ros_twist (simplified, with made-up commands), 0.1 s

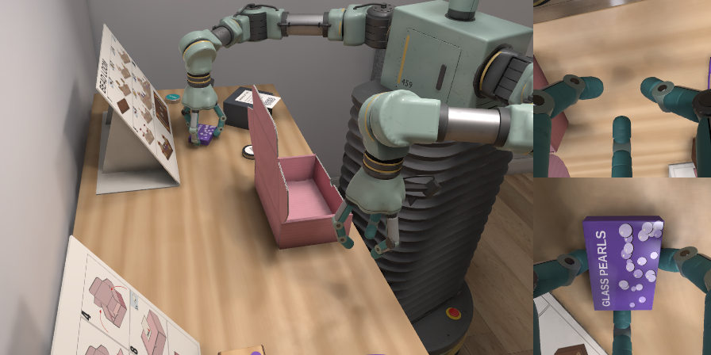R 538 -346 19, 0 1 -100, -28 96 1, 60, tips 0 -37 146, 34 20 146, -32 19 146. L 533 287 124, 0 0 -100, 1 100 0, 38, tips 0 27 147, 24 -14 147, -23 -14 147. Base. Camera 1026 695 675, -46 -68 -57, -84 54 4

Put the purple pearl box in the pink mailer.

right_twist: {linear: {x: 0.003, y: -0.004, z: 0.186}, angular: {x: 0.00, y: 0.00, z: 0.00}}
right_gripper: {position: 0.046}
right_thumb: {thumb_x: 0.000, thumb_y: 0.000, thumb_z: 0.000}
right_index: {index_x: 0.000, index_y: 0.000, index_z: 0.000}
right_middle: {middle_x: 0.000, middle_y: 0.000, middle_z: 0.000}
left_twist: {linear: {x: 0.000, y: 0.000, z: 0.000}, angular: {x: 0.00, y: 0.00, z: 0.00}}
left_gripper: {position: 0.038}
left_thumb: {thumb_x: 0.000, thumb_y: 0.000, thumb_z: 0.000}
left_index: {index_x: 0.000, index_y: 0.000, index_z: 0.000}
left_middle: {middle_x: 0.000, middle_y: 0.000, middle_z: 0.000}
cmd_vel: {linear: {x: 0.000, y: 0.000}, angular: {z: 0.00}}
